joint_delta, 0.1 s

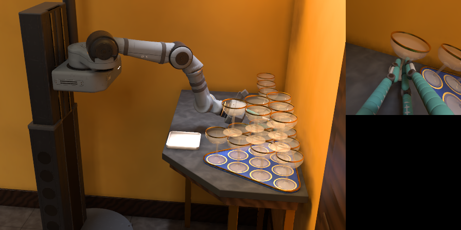R joints 47 -72 93 67 45 -65 129, 810 67 37, 96 4 -28, 26 -49 83, 16. Torso joints 818. Base. Camera 672 -1604 801, -15 90 -40, 99 17 1

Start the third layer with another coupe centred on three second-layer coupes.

R502498496503501500500495 B500500500
